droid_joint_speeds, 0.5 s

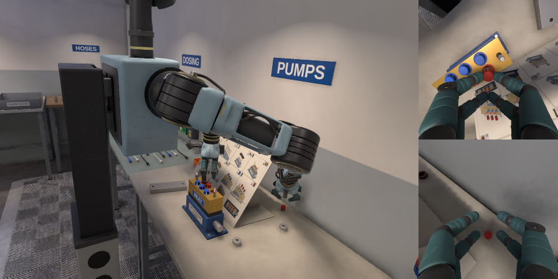R joints 68 29 -107 71 -116 19 -70, 605 -86 874, 49 41 -77, 64 -77 0, 28, tips 18 -22 131, 19 22 131, -19 22 131, -19 -22 131. L joints 63 25 -90 121 -117 92 150, 300 22 971, 0 0 -100, 57 82 0, 13, tips 19 14 130, 19 -14 131, -19 -7 128, -19 6 128. Torso joints 805. Base. Camera -144 -723 1410, 48 82 -32, 87 -49 5

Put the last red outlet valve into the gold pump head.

[-0.10, -0.11, -0.03, -0.21, 0.10, -0.12, -0.12, 0.75, 0.000, 0.000, 0.000, 0.000, 0.000, 0.000, 0.000, 0.000, 0.000, 0.000, 0.000, 0.000, -0.02, 0.00, -0.02, -0.02, -0.03, -0.03, -0.01, 1.00, 0.000, -0.026, -0.014, 0.002, 0.036, -0.024, 0.000, 0.034, -0.022, 0.000, -0.035, -0.023, 0.000, 0.000, 0.000, 0.000]
